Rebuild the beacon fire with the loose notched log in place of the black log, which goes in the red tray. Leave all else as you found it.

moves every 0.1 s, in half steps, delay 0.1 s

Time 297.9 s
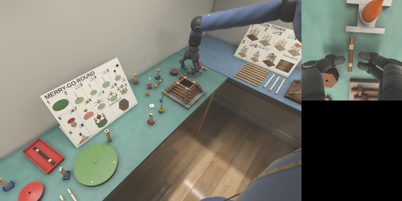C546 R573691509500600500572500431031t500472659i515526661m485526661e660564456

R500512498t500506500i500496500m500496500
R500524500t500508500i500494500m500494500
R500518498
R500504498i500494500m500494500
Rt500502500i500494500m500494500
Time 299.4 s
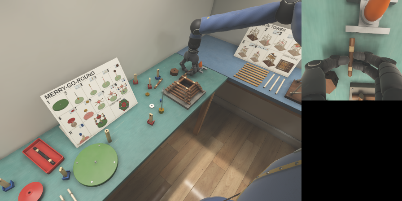C546 R573695509500600500572500431007t500483659i515512660m485512660e660566457

R500492498t500505497
R500470498i500496498m500496498
R500442496
R500414496
R498398494
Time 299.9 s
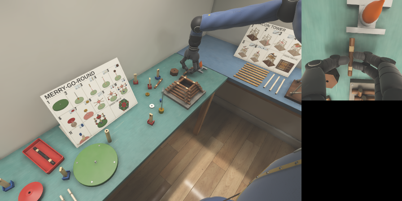C546 R573687509500600500572500431007t500483659i515512660m485512660e662560455

R491394482e499448486
R485402465e497448484
R474432437e496464488
R463464411e492482494
R458486400e488494498
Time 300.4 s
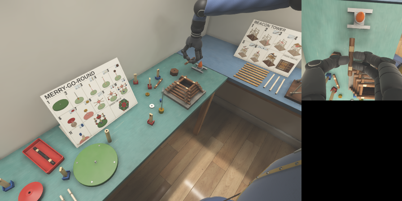C546 R569664499500600500572501431007t500483659i515512660m485512660e664548452

R456494398e484498499
R456498398498498500500e480500499
R456498396e476500499
R458500398
R463504409
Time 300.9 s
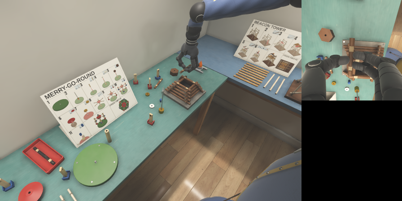C546 R557663472500600501573500431007t500483659i515512660m485512660e658546451

R476516437
R487524468
R495518486
hold
hold
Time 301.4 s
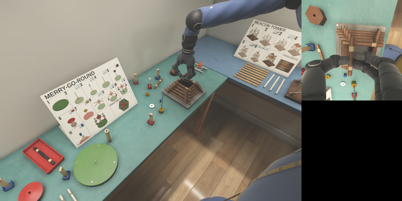C546 R552668460500600500573500431007t500483659i515512660m485512660e655549452

R500496498
hold
hold
R500510500
R502518500
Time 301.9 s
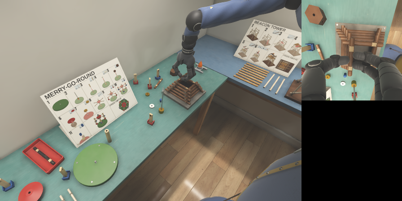C546 R552668460500600500573500431007t500483659i515512660m485512660e655550452

R502518498
R500510498
R500504498
R500500496
R500500496
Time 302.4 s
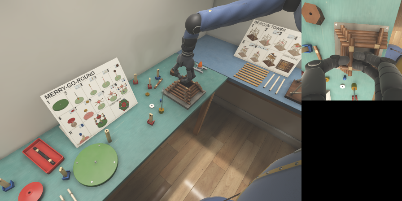C546 R552672461500600500573500431007t500483659i515512660m485512660e655551452

hold
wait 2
Rt500503498i500498499m500497499
R500498498t500499500i500499500m500499500
Rt500498500i500502500m500502500
Rt500497500i500503500m500503500
